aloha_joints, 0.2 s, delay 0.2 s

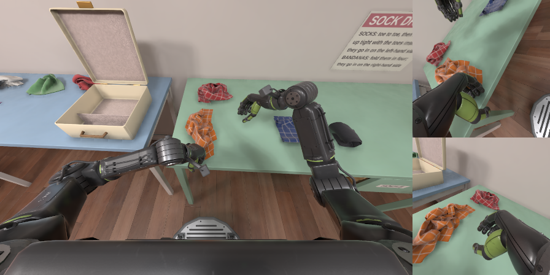R joints 37 29 -16 107 51 -86 27, 526 -155 319, -3 39 -92, 98 21 6, 30, tips 15 24 124, 21 69 125, 4 70 126, -13 70 122, -27 72 109. L joints 45 33 -68 128 34 -87 47, 357 40 199, -9 6 -99, -84 53 10, 35, tips 15 -21 124, 21 -72 125, 4 -72 125, -13 -72 122, -28 -74 109. Torso joints 396. Base. Head 0 52. Camera 98 0 720, 61 0 -79, 0 -100 0
[0.792, 0.574, -1.187, 2.242, 0.586, -1.516, 0.828, 0.37, 0.015, -0.021, 0.124, 0.021, -0.072, 0.125, 0.004, -0.072, 0.125, -0.013, -0.072, 0.122, -0.028, -0.074, 0.109, 0.648, 0.509, -0.282, 1.874, 0.896, -1.496, 0.474, 0.31, 0.015, 0.024, 0.124, 0.021, 0.069, 0.125, 0.004, 0.070, 0.126, -0.013, 0.070, 0.122, -0.027, 0.072, 0.109, 0.396, 0.000, 0.000, 0.000, 0.000, 0.907]

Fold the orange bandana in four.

[0.854, 0.439, -1.194, 2.158, 0.532, -1.656, 0.910, 0.37, 0.015, -0.022, 0.124, 0.021, -0.072, 0.126, 0.004, -0.071, 0.125, -0.013, -0.071, 0.122, -0.028, -0.074, 0.109, 0.648, 0.509, -0.282, 1.874, 0.896, -1.496, 0.473, 0.31, 0.015, 0.024, 0.124, 0.021, 0.068, 0.125, 0.004, 0.069, 0.126, -0.013, 0.069, 0.122, -0.027, 0.072, 0.109, 0.396, 0.000, 0.000, 0.000, 0.000, 0.907]
